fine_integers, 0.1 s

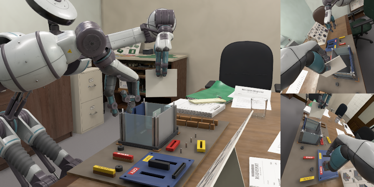R 701 -315 965, -1 -1 -100, 47 88 -1, 17, tips 22 32 153, 23 84 155, 9 54 92. L 670 77 1028, 0 -3 -100, -46 89 -2, 0, tips 21 -46 154, 34 -67 155, 9 -67 155. Base. Camera 1177 -1154 1223, -43 88 -21, 90 44 -1
70137,-31520,96536,-7575,-30415,109,1673,2181,3189,15308,2278,8370,15486,895,5434,9239,66972,7687,102752,7391,-30433,375,0,2139,-4648,15360,3377,-6671,15509,866,-6680,15498,0,0,0

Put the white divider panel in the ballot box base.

70134,-31517,96479,-7571,-30408,96,1689,2172,3160,15307,2322,8371,15487,892,5447,9244,66456,3757,103153,4699,-30896,624,3,2246,-5432,15150,3286,-6251,15367,829,-6245,15302,-17,5,1
